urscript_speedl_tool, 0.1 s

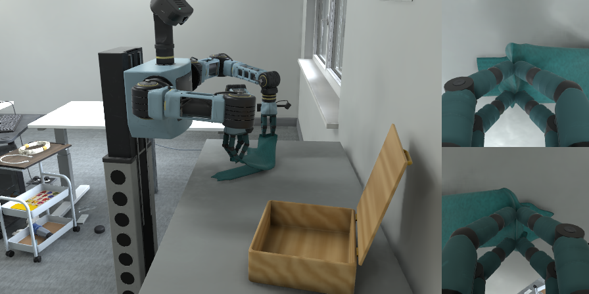R 48 540 1491, 0 100 0, -83 0 -56, 0, tips 19 -7 133, 19 8 133, -19 7 133, -19 -7 133. L 190 541 1756, 0 100 0, 2 0 -100, 0, tips 19 5 130, 19 -8 132, -19 -8 133, -19 7 133. Base. Camera 639, 0 32 95, 100 1 0

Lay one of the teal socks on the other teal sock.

speedl(in_tool([-0.084, 0.039, 0.110, 0.00, 0.00, 0.00]), a=5) # right
rq_move(255) # right
set_thumb([0.000, 0.000, 0.000]) # right
set_index([0.000, 0.000, 0.000]) # right
set_middle([0.000, 0.000, 0.000]) # right
set_ring([0.000, 0.000, 0.000]) # right
speedl(in_tool([-0.080, -0.044, 0.114, 0.00, 0.00, 0.00]), a=5) # left
rq_move(255) # left
set_thumb([0.000, 0.000, 0.000]) # left
set_index([0.000, 0.000, 0.000]) # left
set_middle([0.000, 0.000, 0.000]) # left
set_ring([0.000, 0.000, 0.000]) # left
set_base([0.000, 0.000, 0.00])
